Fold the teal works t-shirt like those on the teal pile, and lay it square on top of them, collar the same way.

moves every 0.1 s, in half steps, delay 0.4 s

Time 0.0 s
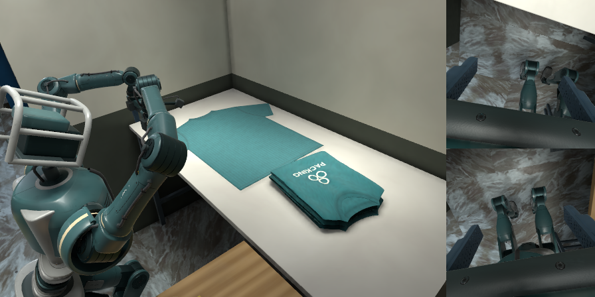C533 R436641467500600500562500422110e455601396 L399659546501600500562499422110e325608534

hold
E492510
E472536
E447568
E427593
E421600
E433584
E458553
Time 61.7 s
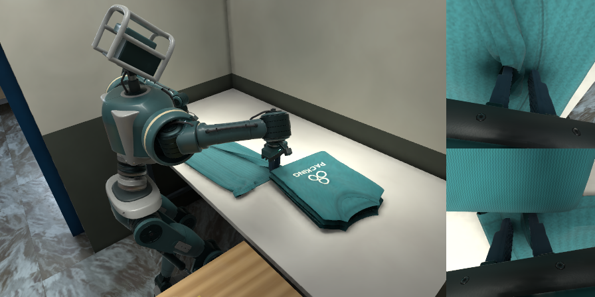C533 R534712519500600500426499433023e525621454 L429710594492599492426489433022e369633631

R484500488e498508480 L481500481
R484500488e498510480 L481500481
R485502486e498510480 L480500483499500502500
R484500488e498502485 L481500485498500503500
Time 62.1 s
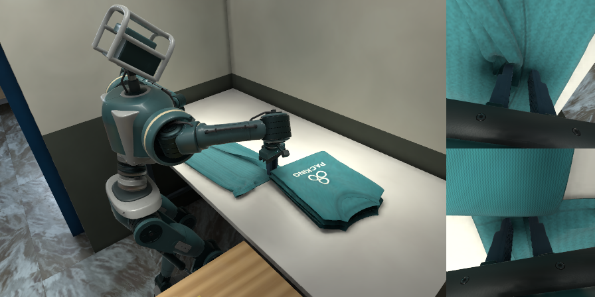C533 R531712516500600500426500433023e525620451 L425710590490599490426486434022e367633631

R486500489 L485500486496500502500
R488500490 L489500488496500502500
R490500489 L491500492
R489500491 L493500496498500503500
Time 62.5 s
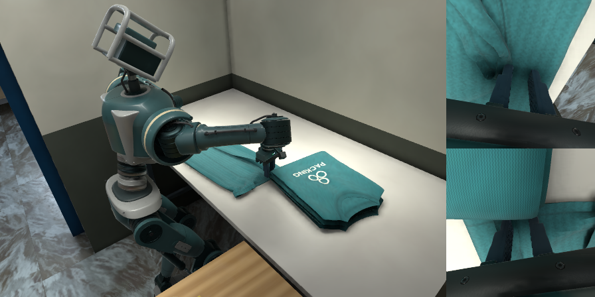C533 R528712513500600500426500433023e525622447 L420710586489599489427484434022e366633630

R491492492 L496492500496500507500
R493482493 L498482503493500507500
R494468494 L497470505492500509500
R494456494 L497458505492500509500
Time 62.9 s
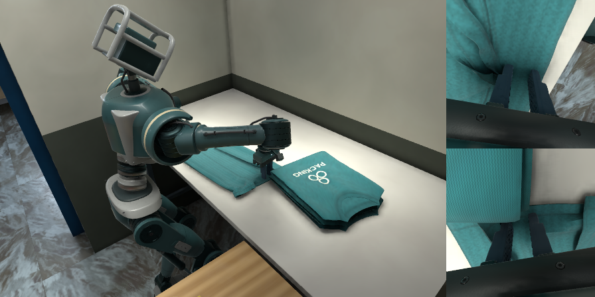C533 R525712511500600499426500433023e524622445 L418710584487598487427482434022e364633630

R493450496 L494450506492500509500
R496450495 L493452507492500509500
R498468499 L497470505
hold
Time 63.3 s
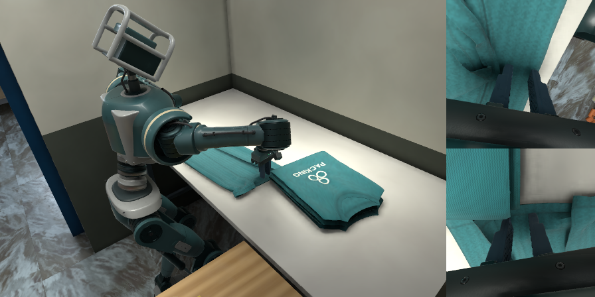C533 R524709509500600500426500433023e523620442 L417707584483597484428476435022e364632630

R500500500
hold
R500500500500498500500 L502500501500498500500
R504500509500486500500 L512500510506486499500
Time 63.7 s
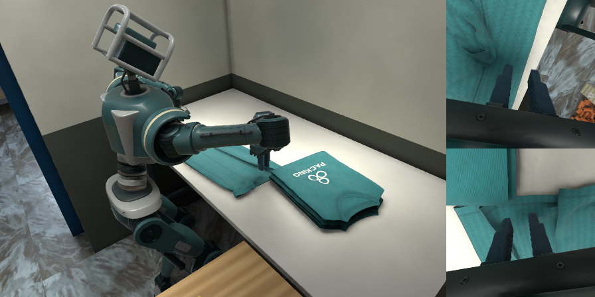C533 R522698509500600500426500433023e522617439 L415697585477595478430468437022e362630629

R507500519500474500503 L526502519509474496504
R508500521500468500500e505494522 L533502523512468496500
R508500521500468500504e504494519 L534502522512468496505
R508500521501468498500e504498519 L530500519512468496500e508492503
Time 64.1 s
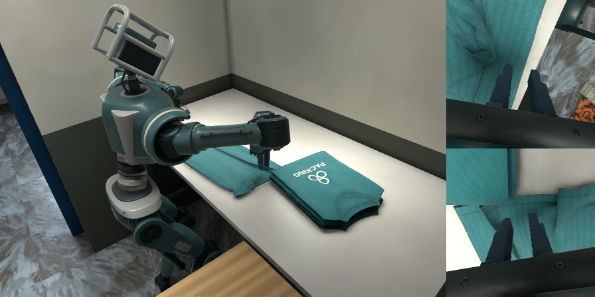C533 R522698509500600500426500433023e522616439 L416697585477595478430468436022e362630629

R509502520500466500500e504500519 L530500519513468494500
R509500520500466500500 L530502519513466494500
R510500518502468501504 L529502518512468496504
R510500518503468499500 L525502516512468496500
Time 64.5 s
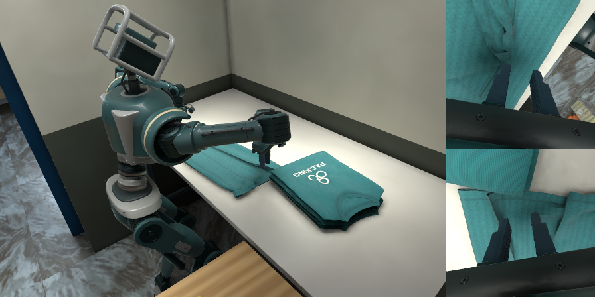C533 R524698513500600499442499418028e523616443 L422697590484597481445475420027e363630630

R509500515501466498500 L525502516513468494500
R509500515500466500500 L525502516513468494500
R512500515500468500503 L524502515512468496503
R512500515501468498500 L523504512512468496500
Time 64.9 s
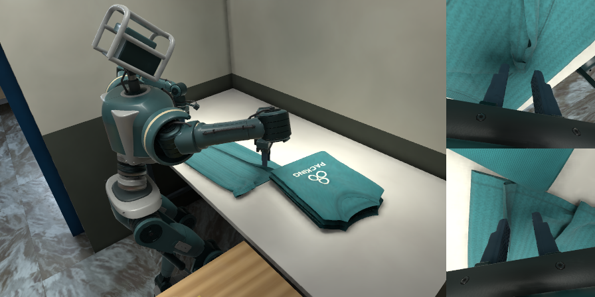C533 R526698517500600499462499408031e524616447 L428697593490599486463484408031e365629630

R511500512501468498500 L523504512510468495500
R514504511500466500500 L520506513507466497500
R516508512500464500500e502500520 L520508513503464499500e518496505
R517512514501464498500 L521512511500464500500e521494504
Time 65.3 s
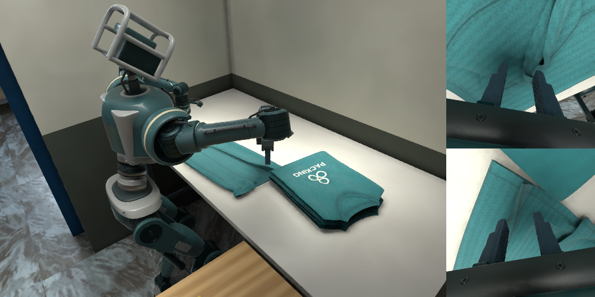C533 R528698520499600500486500401035e524617450 L433697597497600494486494401034e368629631

R517516514501464498503 L521514511500462500503
R516522512500462500500 L520518510500462500500
R516524512500462500504 L520522510500464500500
R514526511501464498500 L518522509500464500500
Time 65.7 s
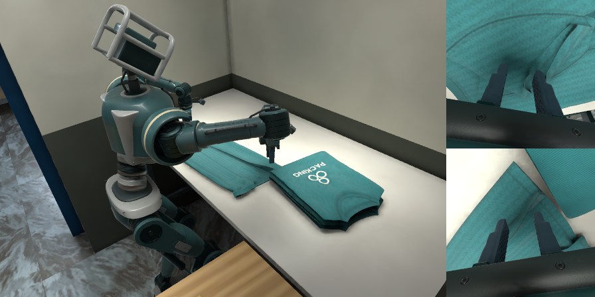C533 R531699523499600500515500401035e525618453 L438699600500600500515500401034e372629632

R511526509501464498500 L516522505503464499500
R507524507500462500500 L512520503503464499500
R505520503500466500500 L509518501500466500503
R502518501501480498500 L504516498500478500500
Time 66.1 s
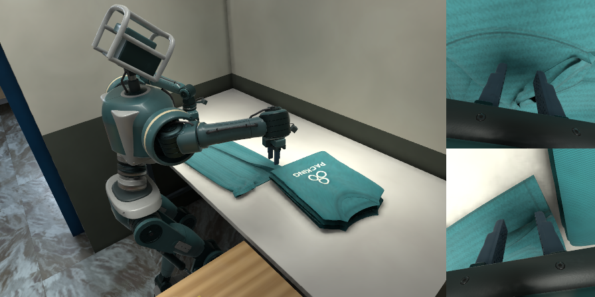C533 R534703526499600500542500409039e525621457 L443703602500600499542499409037e376630632

R498518499 L499518494
R495514497500498500500 L496514491
R495510497 L496510491
R494506494 L494506487
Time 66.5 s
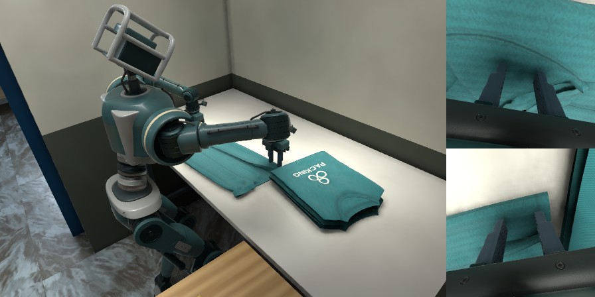C533 R536709527499600500564500424039e526624459 L446707603500600500565500424040e380632633

R492502490 L495502482
R490500489 L494500480
R488500490 L492500476
R488500490 L491500470
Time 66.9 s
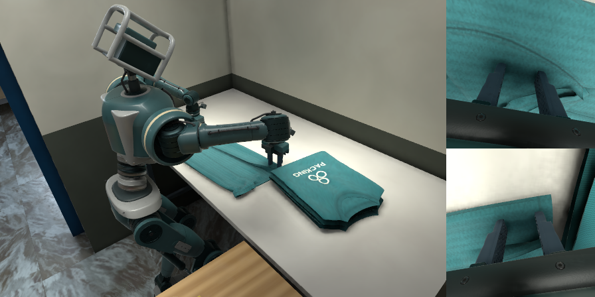C533 R536712527500600500567500426039e526626459 L445710601500600500567500426040e381633633

R487500487 L491500466
R485500486 L489498465
R484500485 L488498464
R484498485 L489500462e516502501
